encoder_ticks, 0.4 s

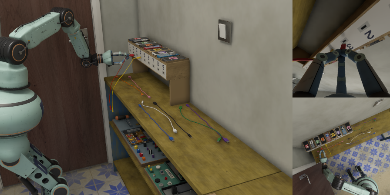R joints -37 63 84 59 -81 -41, 643 251 935, 93 -36 2, 8 26 96, 0, tips 0 -7 148, 5 3 147, -6 4 147. Torso joints 277. Base. Camera -79 -1633 1460, 38 85 -37, 90 -43 -5
1629,2763,3005,2714,1127,1584,0,0,-7,148,5,3,147,-6,4,147,277,0,0,2048

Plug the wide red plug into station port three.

1631,2789,2984,2698,1088,1487,0,0,3,143,-5,-3,141,3,-2,141,277,0,0,2048
